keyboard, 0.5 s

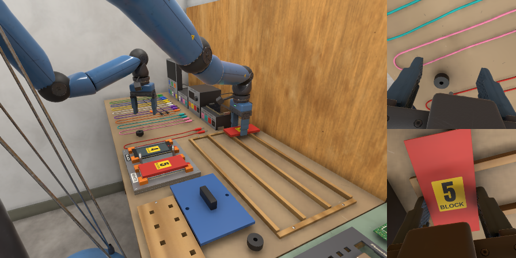R 184 391 845, 0 100 0, 34 0 -94, 65. L -221 329 917, 0 100 0, 99 0 -14, 76. Base. Camera 405, -1 42 91, 100 2 0

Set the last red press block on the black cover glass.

R> a12 r13 s6 x8
